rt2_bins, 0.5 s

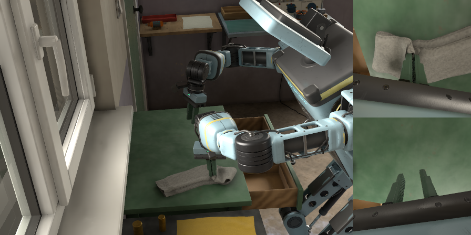R 498 -263 213, 16 6 -98, 33 -94 0, 31. L 464 6 135, -7 2 -100, 95 -30 -7, 3. Base. Camera 683 1229 1058, -7 -87 -49, -99 11 -6

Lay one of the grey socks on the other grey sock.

0 128 128 128 128 128 128 183 132 127 128 128 128 128 209 128 128 128
